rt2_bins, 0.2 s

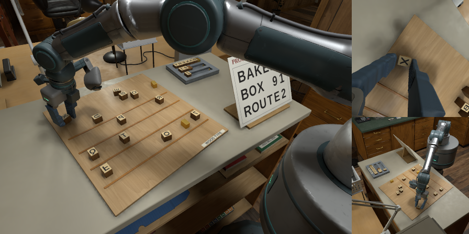R 772 336 32, 25 3 -97, 28 -96 5, 34. Base. Camera 140 489 514, 51 -55 -66, -72 -70 3

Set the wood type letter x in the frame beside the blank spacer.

0 128 128 128 128 128 128 202 128 128 128
